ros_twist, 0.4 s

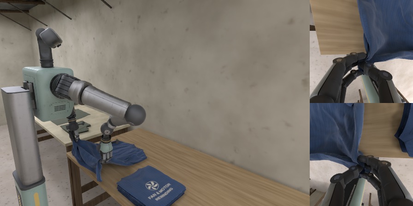R 262 -170 149, -1 25 -97, 1 -97 -25, 0, tips 0 -4 143, 23 2 143, 0 13 147, -23 1 143. L 262 230 149, 1 -26 -97, 1 -97 26, 0, tips 0 4 142, 23 1 143, 0 -13 147, -23 2 142. Base. Camera -305 -1176 804, 69 68 -24, 70 -71 1

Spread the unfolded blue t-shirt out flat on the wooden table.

right_twist: {linear: {x: -0.025, y: 0.000, z: 0.083}, angular: {x: 0.04, y: -0.01, z: 0.00}}
right_gripper: {position: 0.000}
right_thumb: {thumb_x: 0.000, thumb_y: 0.000, thumb_z: 0.000}
right_index: {index_x: 0.000, index_y: 0.000, index_z: 0.000}
right_middle: {middle_x: 0.000, middle_y: 0.000, middle_z: 0.000}
right_ring: {ring_x: 0.000, ring_y: 0.000, ring_z: 0.000}
left_twist: {linear: {x: -0.024, y: 0.001, z: 0.084}, angular: {x: -0.05, y: 0.01, z: 0.00}}
left_gripper: {position: 0.000}
left_thumb: {thumb_x: 0.000, thumb_y: 0.000, thumb_z: 0.000}
left_index: {index_x: 0.000, index_y: 0.003, index_z: -0.001}
left_middle: {middle_x: 0.000, middle_y: 0.002, middle_z: -0.001}
left_ring: {ring_x: 0.000, ring_y: 0.000, ring_z: 0.000}
cmd_vel: {linear: {x: 0.000, y: 0.000}, angular: {z: 0.000}}
